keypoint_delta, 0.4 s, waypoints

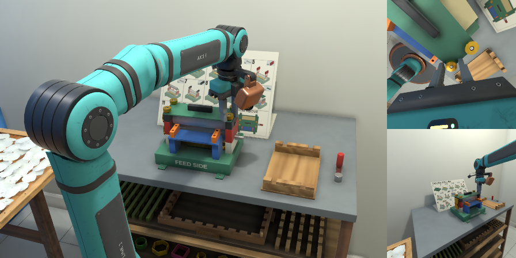R 76 561 1033, -1 100 0, 79 1 61, 33. Base. Camera 737, -3 50 86, 100 5 0

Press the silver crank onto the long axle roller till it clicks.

R501494500495500496503500504 B500500500
